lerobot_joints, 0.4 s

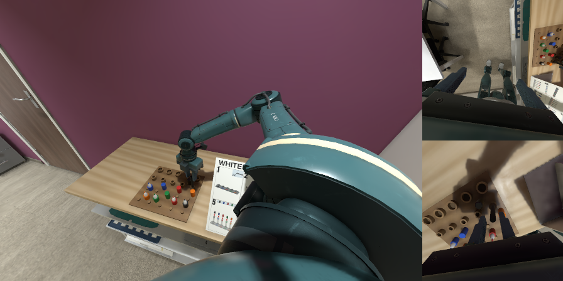R joints 91 65 -119 101 85 -63 122, 422 -352 106, 0 0 -100, -99 -10 0, 29. L joints 125 38 -97 105 -60 97 -113, 393 140 443, 0 0 -100, 0 -100 0, 110. Torso joints 484. Base. Head -52 36. Camera 83 -69 627, 50 -64 -59, -79 -62 0
{"right_j1.pos": 91.4, "right_j2.pos": 64.5, "right_j3.pos": -118.9, "right_j4.pos": 101.5, "right_j5.pos": 84.7, "right_j6.pos": -62.6, "right_j7.pos": 122.0, "right_grip.pos": 26, "left_j1.pos": 125.2, "left_j2.pos": 38.3, "left_j3.pos": -97.3, "left_j4.pos": 105.1, "left_j5.pos": -59.7, "left_j6.pos": 97.1, "left_j7.pos": -113.0, "left_grip.pos": 100, "t1.pos": 483.6, "forward.pos": 0.0, "left.pos": 0.0, "turn_left.pos": 0.0, "pan.pos": -52.0, "tilt.pos": 36.0}

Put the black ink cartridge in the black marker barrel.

{"right_j1.pos": 91.4, "right_j2.pos": 64.5, "right_j3.pos": -118.9, "right_j4.pos": 101.4, "right_j5.pos": 84.7, "right_j6.pos": -62.6, "right_j7.pos": 122.0, "right_grip.pos": 8, "left_j1.pos": 125.2, "left_j2.pos": 38.3, "left_j3.pos": -97.3, "left_j4.pos": 105.1, "left_j5.pos": -59.7, "left_j6.pos": 97.1, "left_j7.pos": -113.0, "left_grip.pos": 100, "t1.pos": 483.6, "forward.pos": 0.0, "left.pos": 0.1, "turn_left.pos": 0.0, "pan.pos": -52.0, "tilt.pos": 36.0}
